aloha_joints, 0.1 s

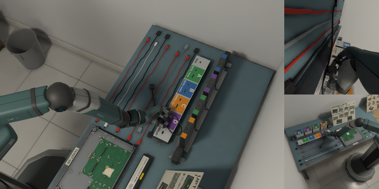R joints 43 82 75 -46 -66, 571 -516 45, 11 -86 -50, 99 7 9, 7, tips 10 32 106, 18 63 109, 7 45 63. Torso joints 768. Base. Camera 98 -796 1431, 34 30 -89, 55 -83 -7
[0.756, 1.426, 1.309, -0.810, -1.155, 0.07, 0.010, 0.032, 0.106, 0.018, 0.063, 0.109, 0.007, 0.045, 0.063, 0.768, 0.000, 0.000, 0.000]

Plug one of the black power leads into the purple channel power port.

[0.758, 1.434, 1.297, -0.804, -1.155, 0.00, 0.014, 0.040, 0.101, 0.020, 0.050, 0.103, 0.007, 0.045, 0.063, 0.768, 0.000, 0.000, 0.000]
